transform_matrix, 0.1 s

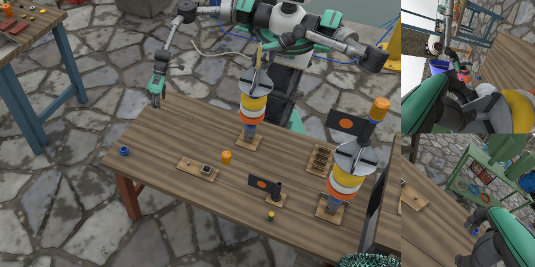R 612 -421 251, 0 0 -100, 100 9 0, 54, tips 15 12 125, 24 81 125, 6 82 126, -10 40 66, -22 39 59. L 420 -1 457, 55 -6 -83, 4 100 -4, 11, tips 15 -34 124, 24 -61 125, 6 -61 125, -10 -42 57, -21 -39 52. Base. Camera 1692 352 1523, -58 -30 -76, -44 90 -2
right matrix: -0.093 0.996 0.000 0.612 0.996 0.093 0.005 -0.421 0.005 0.001 -1.000 0.251; gripper: 0.054; thumb: 0.015 0.012 0.125; index: 0.024 0.081 0.125; middle: 0.006 0.082 0.126; ring: -0.010 0.040 0.066; little: -0.022 0.039 0.059
left matrix: -0.834 0.041 0.550 0.420 0.011 0.998 -0.057 -0.001 -0.551 -0.042 -0.833 0.457; gripper: 0.011; thumb: 0.015 -0.034 0.124; index: 0.024 -0.061 0.125; middle: 0.006 -0.061 0.125; ring: -0.010 -0.042 0.057; little: -0.021 -0.039 0.052
base: 0.000 0.000 0.000

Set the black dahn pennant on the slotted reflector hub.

right ring: -0.010 0.040 0.065; little: -0.021 0.040 0.058
left matrix: -0.834 0.041 0.550 0.417 0.011 0.998 -0.057 -0.001 -0.551 -0.042 -0.833 0.464; gripper: 0.016; thumb: 0.015 -0.030 0.125; index: 0.024 -0.064 0.125; middle: 0.006 -0.064 0.125; ring: -0.010 -0.041 0.063; little: -0.022 -0.039 0.056
